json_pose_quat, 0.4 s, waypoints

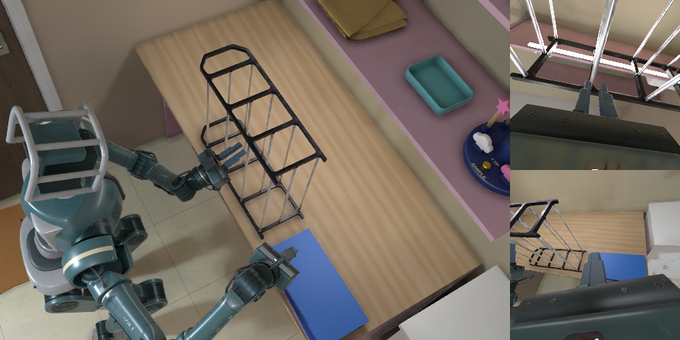R 517 -397 449, 74 36 -57, 44 -90 0, 0. L 522 -27 370, 89 12 44, -14 99 1, 16. Base. Camera 153 -778 1728, 25 43 -87, 93 -36 8
{"right": {"position": [0.517, -0.397, 0.449], "rotation": [0.105, -0.863, -0.202, -0.451], "gripper": 0.000}, "left": {"position": [0.522, -0.027, 0.370], "rotation": [0.846, -0.032, 0.529, 0.062], "gripper": 0.016}, "base": [0.000, 0.000, 0.000]}

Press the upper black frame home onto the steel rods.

{"right": {"position": [0.553, -0.267, 0.477], "rotation": [0.115, -0.858, -0.215, -0.452]}, "left": {"position": [0.503, 0.104, 0.446], "rotation": [0.768, 0.027, 0.640, 0.017]}}
